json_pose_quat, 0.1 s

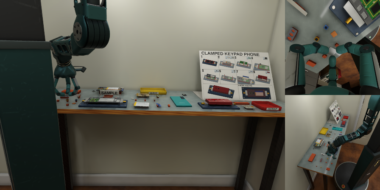R 101 309 45, -1 0 -100, -48 -88 0, 21, tips 0 -18 136, 16 9 137, -16 9 137. Base. Camera -186 -543 296, 65 71 -28, 75 -67 3
{"arm": {"position": [0.101, 0.309, 0.045], "rotation": [0.000, 0.969, -0.248, -0.005], "gripper": 0.021, "thumb": [0.000, -0.018, 0.136], "index": [0.016, 0.009, 0.137], "middle": [-0.016, 0.009, 0.137]}, "base": [0.000, 0.000, 0.000]}

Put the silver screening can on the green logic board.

{"arm": {"position": [0.139, 0.273, 0.048], "rotation": [0.002, 0.957, -0.290, -0.003], "gripper": 0.005, "thumb": [0.000, -0.017, 0.135], "index": [0.011, 0.006, 0.134], "middle": [-0.013, 0.007, 0.134]}}
